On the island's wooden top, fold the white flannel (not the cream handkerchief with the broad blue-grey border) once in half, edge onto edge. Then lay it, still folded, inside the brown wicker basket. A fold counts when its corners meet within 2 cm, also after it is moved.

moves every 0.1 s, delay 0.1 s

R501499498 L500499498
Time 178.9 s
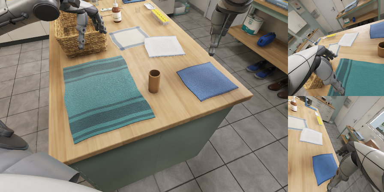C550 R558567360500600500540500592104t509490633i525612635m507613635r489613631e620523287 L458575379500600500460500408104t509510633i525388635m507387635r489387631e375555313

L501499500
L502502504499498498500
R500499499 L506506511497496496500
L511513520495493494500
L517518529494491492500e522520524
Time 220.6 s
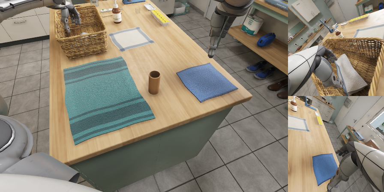C551 R558568360500600500540500592104t509490633i525612635m507613635r489613631e620524287 L413597445500600503480503402072t511493634i524405635m507405635r489404631e391543331

L510464501500485500500t498510500i500490500m500490500r500490500
L523463504500482500500t498510500i500490500m500489500r500490500
L535467506500482500500t499509499i500491500m500491500r500491500
L544473509500482500500m500494500r500494500
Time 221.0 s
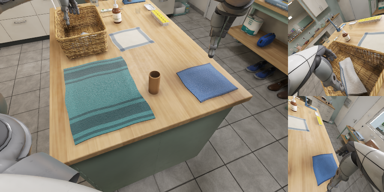C551 R558568360500600500540500592104t509490633i525612635m507613635r489613631e620524287 L416586446500600503496503400093t510503634i525395635m507395635r489394631e394539333

L547478510500482501500
L547481509500483501500
L543482508500484501500
L533486506501488500500
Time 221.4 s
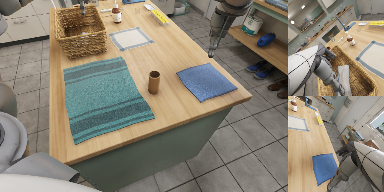C551 R558568360500600500540500592104t509490633i525612635m507613635r489613631e620524287 L435575450499600503524503403104t509510633i525388635m507387636r489387631e406538342

L521491503501493500500
L509495500500497500500
hold
hold
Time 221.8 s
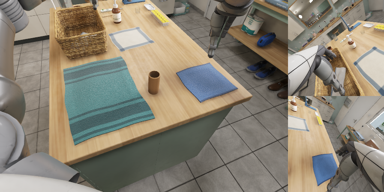C551 R558568360500600500540500592104t509490633i525612635m507613635r489613631e619524287 L445571453499600503536503407104t509510633i525388635m507387636r489387631e416538347

L501499498
hold
hold
hold
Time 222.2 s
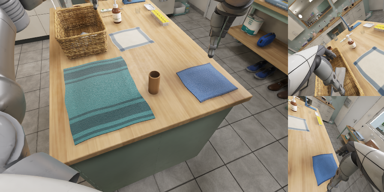C551 R558568360500600500540500592104t509490633i525612635m507613635r489613631e620524287 L445571453499600503536503407104t509510633i525388635m507387636r489387631e416538347

hold
hold
hold
hold
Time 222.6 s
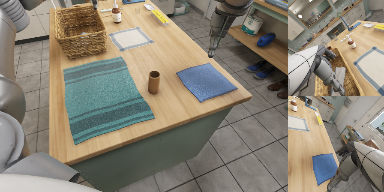C551 R558568360500600500540500592104t509490633i525612635m507613635r489613631e620524287 L445571453499600503536503407104t509510633i525388635m507387636r489387631e416538347

hold
hold
hold
hold
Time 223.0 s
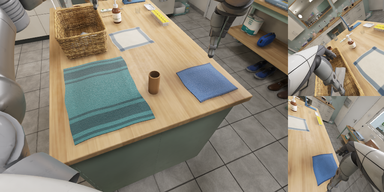C551 R558568360500600500540500592104t509490633i525612635m507613635r489613631e620524287 L445571453499600503536503407104t509510633i525388635m507387636r489387631e416538347

hold
hold
hold
hold
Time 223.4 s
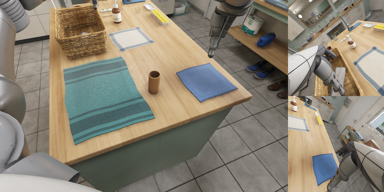C551 R558568360500600500540500592104t509490633i525612635m507613635r489613631e620524287 L445571453499600503536503407104t509510633i525388635m507387636r489387631e416538347

done
